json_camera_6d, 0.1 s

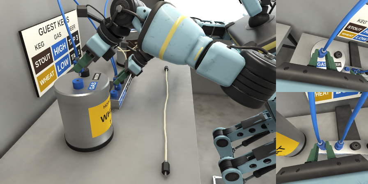R -90 -50 898, -71 62 34, -2 -50 86, 24. L -165 -76 594, -69 55 47, 17 -51 85, 24. Base. Camera 546, 1 -86 -51
{"right": {"position": [-0.090, -0.050, 0.898], "rotation": [-0.706, -0.604, -0.371, -0.022, -0.504, 0.863], "gripper": 0.024}, "left": {"position": [-0.165, -0.076, 0.594], "rotation": [-0.699, -0.667, -0.258, 0.170, -0.506, 0.845], "gripper": 0.024}, "base": [0.000, 0.000, 0.000]}

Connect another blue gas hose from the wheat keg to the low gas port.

{"right": {"position": [-0.100, -0.039, 0.903], "rotation": [-0.704, -0.605, -0.373, -0.023, -0.505, 0.863], "gripper": 0.000}, "left": {"position": [-0.174, -0.070, 0.602], "rotation": [-0.698, -0.668, -0.259, 0.170, -0.506, 0.845], "gripper": 0.000}, "base": [0.000, 0.000, 0.000]}
